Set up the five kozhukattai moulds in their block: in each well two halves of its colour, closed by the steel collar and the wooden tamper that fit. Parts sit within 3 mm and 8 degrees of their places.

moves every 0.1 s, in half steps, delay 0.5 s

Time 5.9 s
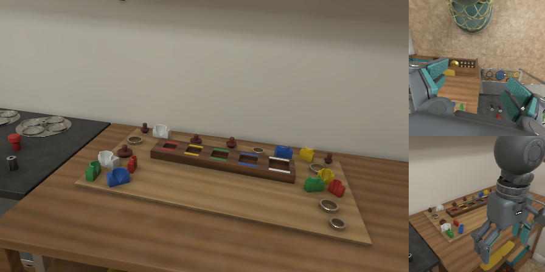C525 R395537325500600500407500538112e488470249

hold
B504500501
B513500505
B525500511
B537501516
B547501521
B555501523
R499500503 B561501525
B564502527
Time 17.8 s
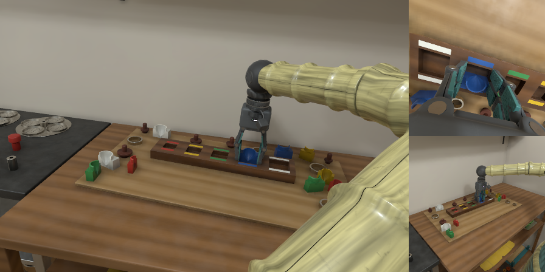C525 R539599442500600501403499523052e577526329

R499496498
R500482500
R500466500
R500450500e497490495
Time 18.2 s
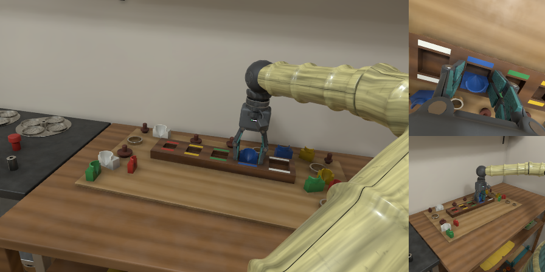C525 R539600442500600501403499522060e577526329

R505444502500498500505
R529458515500494500500
R553478527500490500500
R572494538498484501500
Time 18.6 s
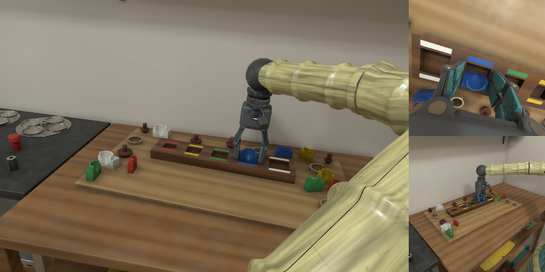C525 R539597442499600501403499523060e577525328

R583502542499480498500e499524525
R585506543501480497500e501530529
R584512539499480498500
R569520536499482498500
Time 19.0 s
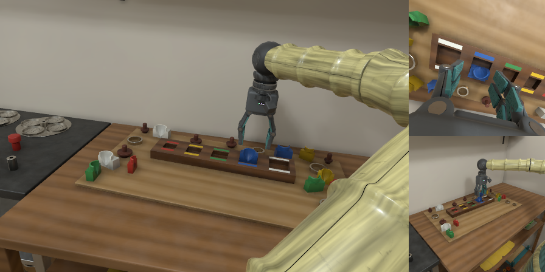C525 R544587444499600501402499520065e576523328

R551528526501486497500
R529528515
R512522507502498499500
R502512504
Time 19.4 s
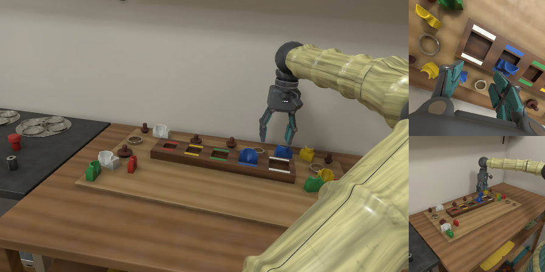C525 R562588453499600500400499505065e575527333

hold
hold
R499498498
R499502498
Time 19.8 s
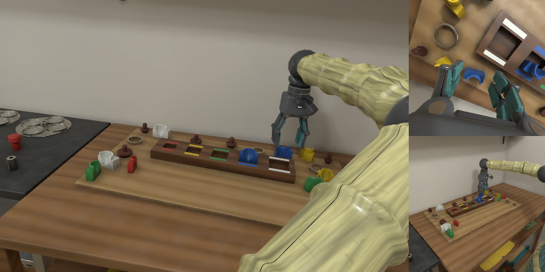C525 R572594458500600499400500497065e574532338

R499518498
R499534498500498500500e509516500
R500536500e509520500
R500530500
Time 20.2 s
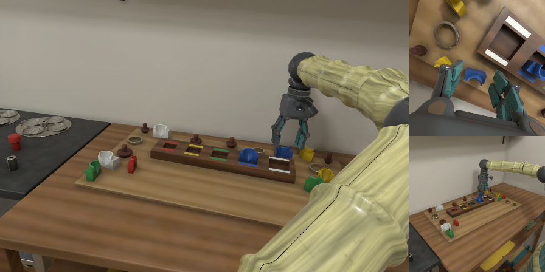C525 R572595458500600500400500497065e575533338

R497516499
hold
hold
R500498500500500500481
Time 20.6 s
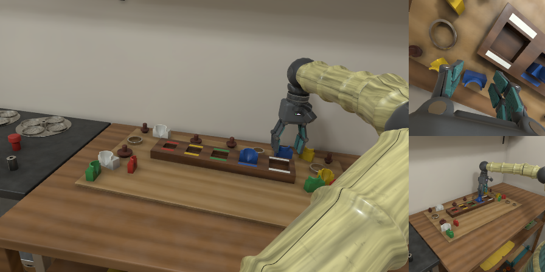C525 R572600458500600500400500496065e576534338

hold
R497498499
hold
hold
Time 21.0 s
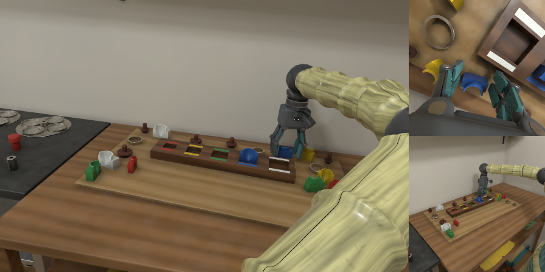C525 R572603458500600500400500496065e576536338

R500500500500500500493
R500490500500500500504
R497474499
R495450498
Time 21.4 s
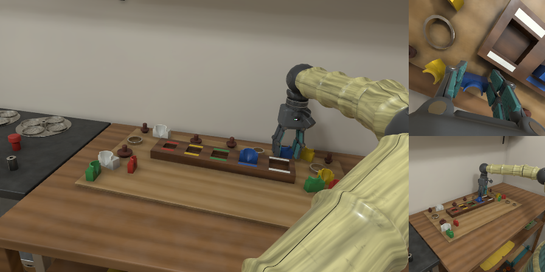C525 R572603458500600500400500496052e576536338

R494424496499502498500e489474496
R481412489499508498500e490468489
R461418475500514500500
R441436462500516500500
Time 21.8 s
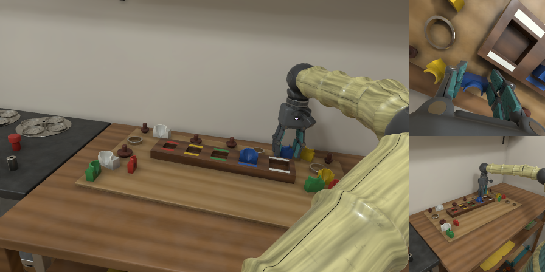C525 R572601458499600500400499496052e576536338

R427456451500516500500
R420478446498518501500e509474460
R417492445498518501500e511482463
R418500446498516501500e508484467
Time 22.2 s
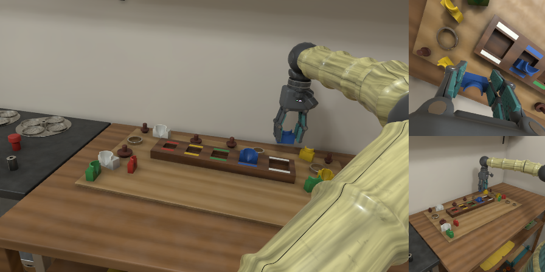C525 R569586456500600500400500500052e574530337

R422500449499514503500
R438512459499512503500
R463534474
R483554488
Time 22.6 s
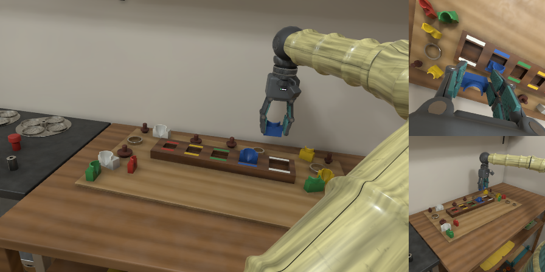C525 R554578446501600500401501513052e575522328

R495564498e512524505
R498556501e511524508
R498542501e507518505
R497522499
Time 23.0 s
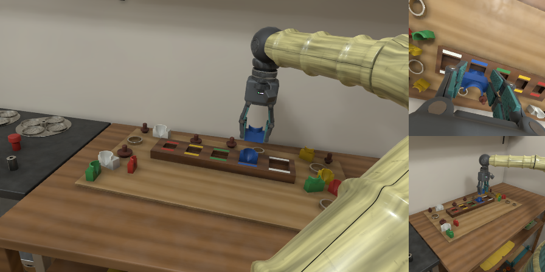C525 R539580436500600500403500523052e576519322

hold
hold
hold
hold
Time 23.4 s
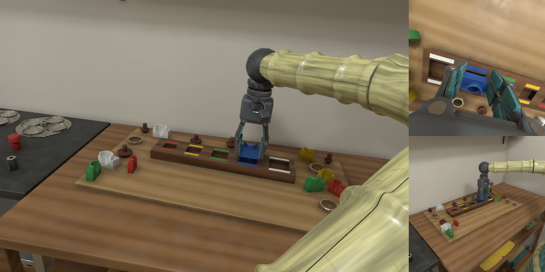C525 R538592435500600500403500523052e578523323

R500500504
R502502508
R501506506
R499508503
R498508501
R498508501
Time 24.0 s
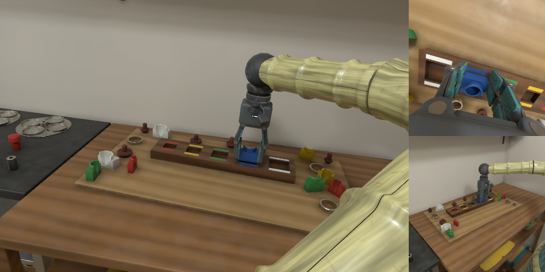C525 R538594435500600500403500523052e579524323

R497510499
R499510498
R500510500
R498510501
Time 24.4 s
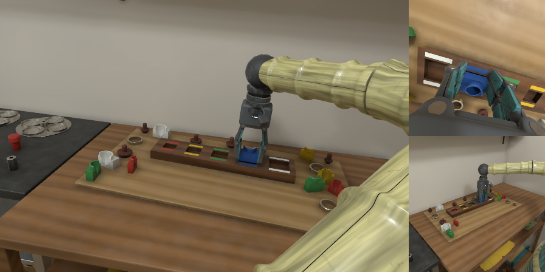C525 R538595436500600500403500523052e578524324

R498508501
hold
hold
hold
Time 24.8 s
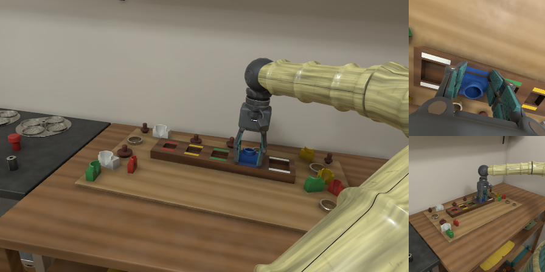C525 R538598436500600500403500523052e579525324

R499500498500500500510
R499500498500500500508
hold
hold
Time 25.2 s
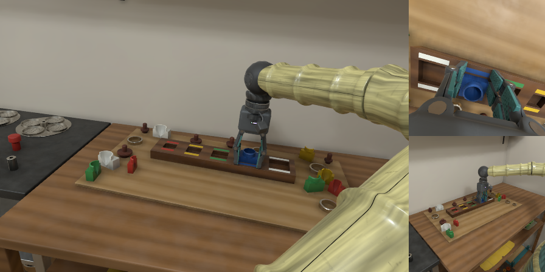C525 R538599437500600500403500523052e579525325

R498490501
R498472501e499496498
R500452500e497490495
R506438499e496484491
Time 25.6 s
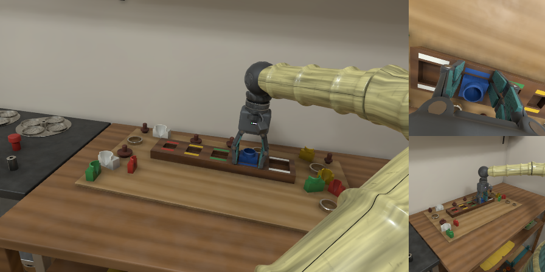C525 R538599436500600500403500523060e579525324

R525444497500502500495
R562466494500506500500
R591488491500510500500e523514473
R607498492500514500500e526522472
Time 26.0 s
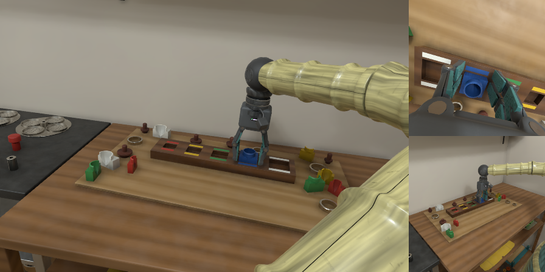C525 R538595437500600500403500523060e579525324

R609502491499516498500e523522475
R609500491499516498500e522520476
R609500491499516498500e519518480
R611508490499516498500e518520482
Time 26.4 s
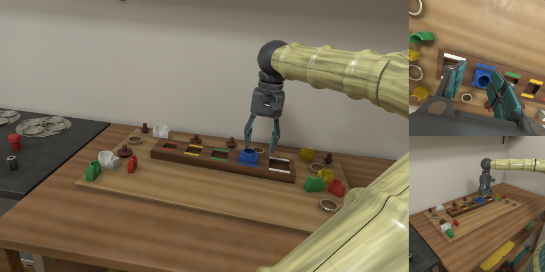C525 R547586436500600500403500526055e579522321

R603518492499514498500
R588526493502512499500
R563530496501508497500
R532530498501504497500
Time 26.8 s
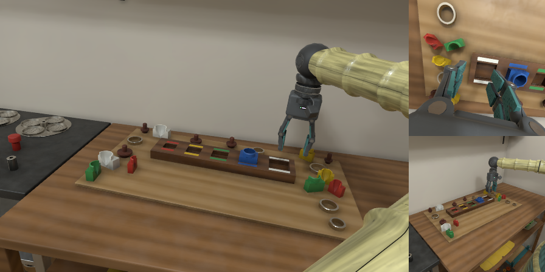C525 R571586434499600500407499537055e585527315

R509524500
hold
hold
hold
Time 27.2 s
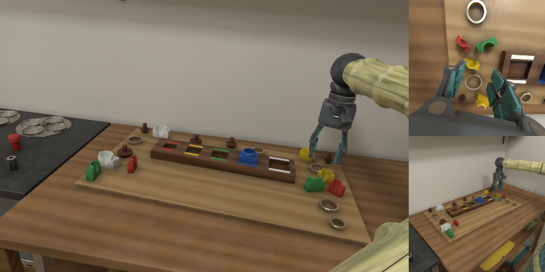C525 R592591432499600500411499546055e588531312

R498518501e504512503
R500536500e506518504
R500540500498500501500e506518504
R498528501
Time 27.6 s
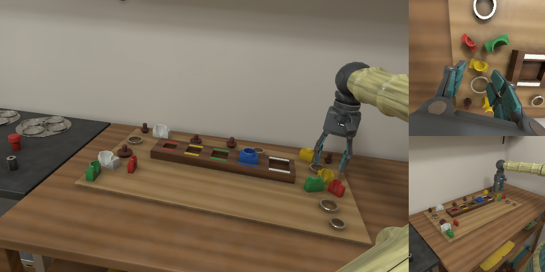C525 R595595432500600500412500547055e589533312

R497514499
hold
hold
R498498501500500500481
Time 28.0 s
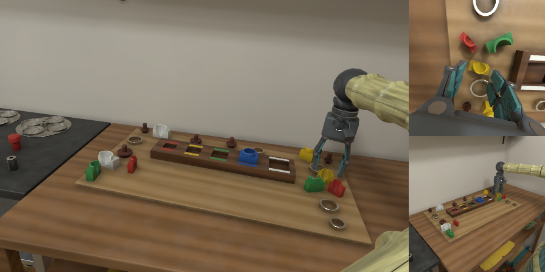C525 R595600432500600500411500547055e590535312

hold
hold
hold
R498496501
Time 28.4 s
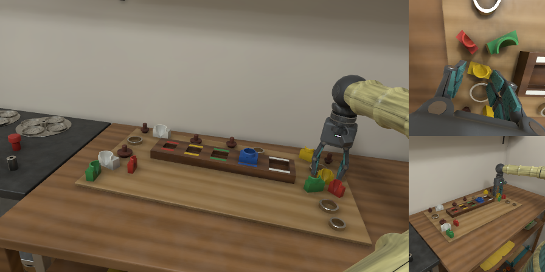C525 R595603431500600499411500547055e590537312

R496480500500500500493
R489460501500500500504
R464442509500498500500
R437434517499496498500
R415444522499494498500e476468523
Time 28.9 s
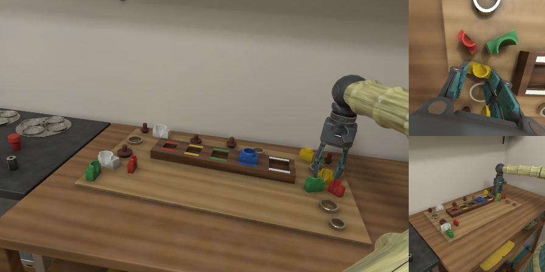C525 R595603432500600499411500547042e590537312

R401462526500492500500e476476527
R398480528500490500500e474478533
R394486529500490500500e471478536
R391490528501492502500e469478537
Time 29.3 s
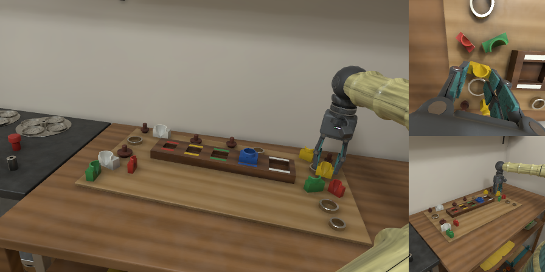C525 R592596432499600500411500546042e589533313

R393496528501492502500e467480541
R393500528501492502500e466482543
R393500528500490500500e462484545
R393498528500490500500e458484547
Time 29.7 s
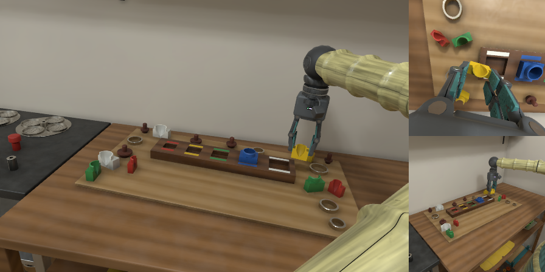C525 R572587438501600499409501541042e583527319

R391498528501492502500e457484548
R391500528501492502500e455484549
R396500529500492500500e453488550
R396502529500492500500e451490551
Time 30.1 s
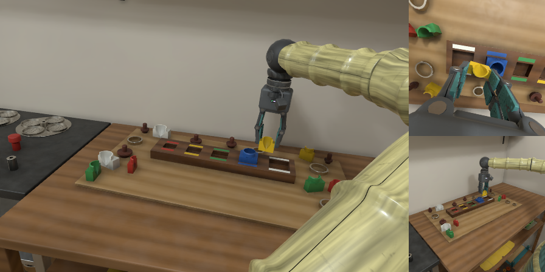C525 R549586444500600499406501535042e575522328

R398508528501492502500e449492550
R409522524501494502500e457498543
R431530518e467506536
R462532509501498502500
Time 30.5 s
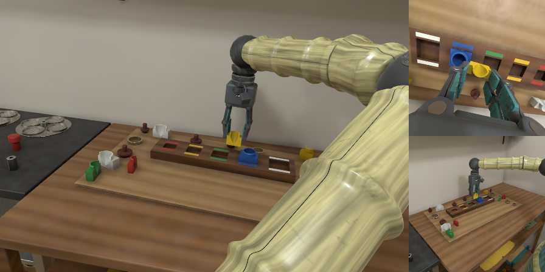C525 R526586451500600499404501529042e566518338

R487530502
R499516498
R500504500500500500500
hold
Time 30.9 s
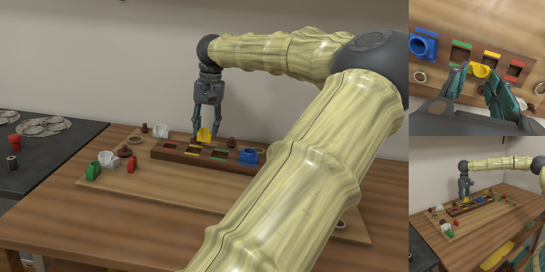C525 R505588457501600499403501523042e555517349

hold
hold
hold
hold
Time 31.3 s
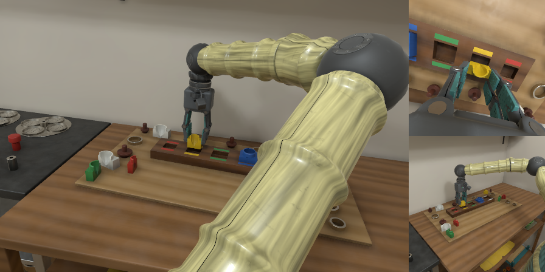C525 R500594458500600500403500523042e553519352

R502498499
hold
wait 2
R498500501
R498504501
